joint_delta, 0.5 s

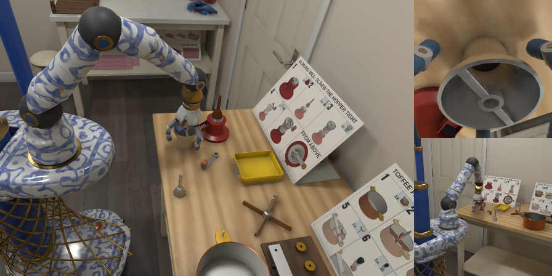R joints 9 33 34 107 -20 49 -101, 473 142 42, -5 4 -100, -71 70 6, 103, tips 0 -60 146, 52 30 147, -51 30 147. Torso joints 539. Base. Camera 504 -674 788, 4 74 -67, 99 4 11

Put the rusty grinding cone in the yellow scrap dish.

R519460523482529554480503t500499500i501501500m498501500
